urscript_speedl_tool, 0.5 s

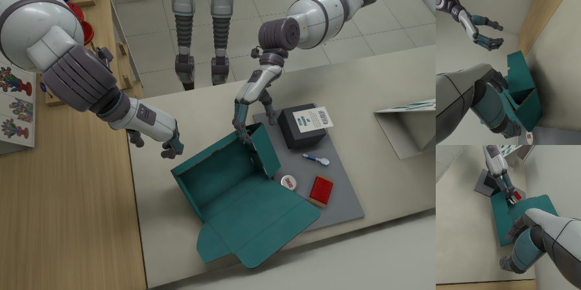R -136 594 259, -19 98 -8, 97 18 -13, 43, tips 21 26 153, 30 88 154, 6 91 154. L 140 654 342, 27 72 -64, 77 23 59, 94, tips 21 -1 153, 29 -114 154, 6 -115 154. Base. Camera 1633, 4 92 40, 100 -4 0

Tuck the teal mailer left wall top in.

speedl(in_tool([0.000, 0.086, -0.028, 0.29, 0.26, 0.57]), a=5) # right
rq_move(158) # right
set_thumb([-0.001, -0.009, 0.001]) # right
set_index([0.000, 0.010, 0.000]) # right
set_middle([0.001, 0.004, 0.000]) # right
speedl(in_tool([0.000, 0.000, 0.000, 0.00, 0.00, 0.00]), a=5) # left
rq_move(55) # left
set_thumb([0.000, 0.000, 0.000]) # left
set_index([0.000, 0.000, 0.000]) # left
set_middle([0.000, 0.000, 0.000]) # left
set_base([0.000, 0.000, 0.000])
